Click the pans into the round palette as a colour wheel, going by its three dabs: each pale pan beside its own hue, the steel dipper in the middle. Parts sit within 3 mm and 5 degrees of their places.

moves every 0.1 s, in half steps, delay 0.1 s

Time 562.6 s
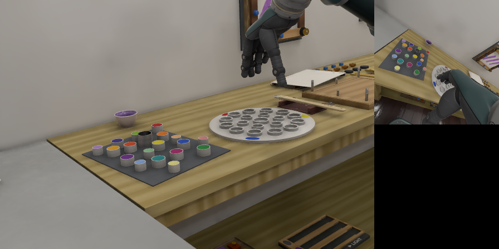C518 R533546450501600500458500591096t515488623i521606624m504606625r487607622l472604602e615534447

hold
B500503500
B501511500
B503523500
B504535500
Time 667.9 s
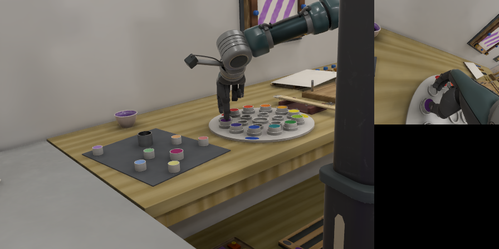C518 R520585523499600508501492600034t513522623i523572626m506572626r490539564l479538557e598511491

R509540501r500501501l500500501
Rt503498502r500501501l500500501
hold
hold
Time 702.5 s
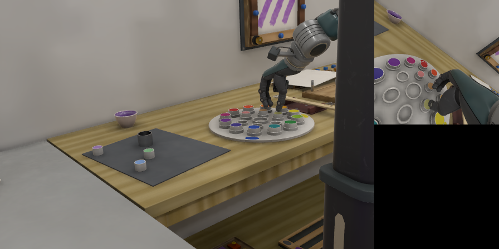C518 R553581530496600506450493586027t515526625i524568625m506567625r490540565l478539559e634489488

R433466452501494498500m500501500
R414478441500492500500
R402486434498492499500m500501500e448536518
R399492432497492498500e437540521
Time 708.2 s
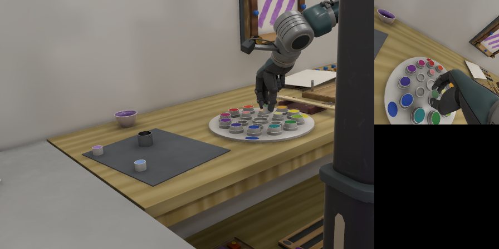C518 R549578511500600500479500598017t515531624i524563625m505562625r490542556l478541551e629498486

R518526506500508500500
R506520501
R499512497
R499506497
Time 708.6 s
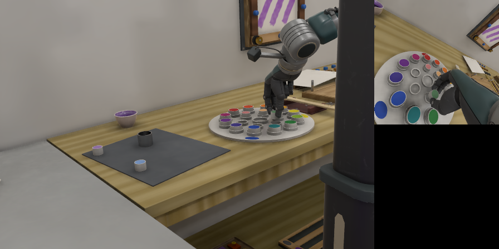C518 R552584513500600500483500599017t515531624i524563625m505562625r490542556l478541551e631498484

hold
hold
hold
R498506496
R499512495
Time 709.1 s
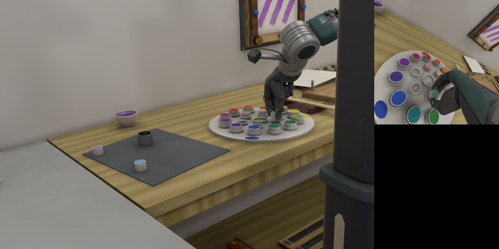C518 R552584513500600500483500599017t515531624i524563625m505562625r490542556l478541551e630499484

R499516495
R499514497t501515496i499492498m501493498
R498512499t500505498i499497499m500498499
R499508497t500499500i500501500m500501500
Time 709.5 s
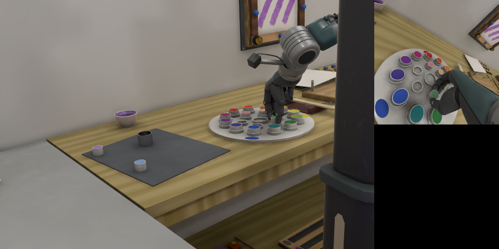C518 R552587512500600500483500599017t515531624i524564625m506563625r490542556l478541551e630500483

Rt500499500
Rt500499500i500502500m500502500
R499498497t500498500i500503500m500503500
R499492497t500498500i500503500m500503500
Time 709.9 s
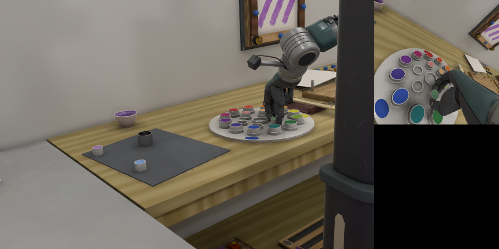C518 R552588512500600500483500599022t514528624i524566625m505564624r490542556l478541551e630500483

R499480502503500499500m500503500
R499472506506500501500m500502500r500499502l500499501
R498478520512500503500t501499500r500497503l501497503e503490506
R497490529515500502500t501498500r500499506l500498505
